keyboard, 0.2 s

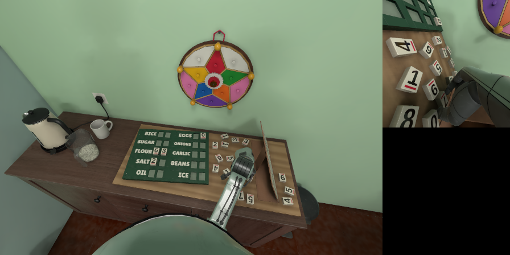R 289 798 438, 50 87 1, -1 0 100, 23, tips 20 27 148, 20 85 150, 8 52 90, -13 48 80. Base. Head -16 49. Camera 832, 0 75 66, 100 0 0

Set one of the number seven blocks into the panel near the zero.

> x5 thumb 0 5 1 index 1 -7 0
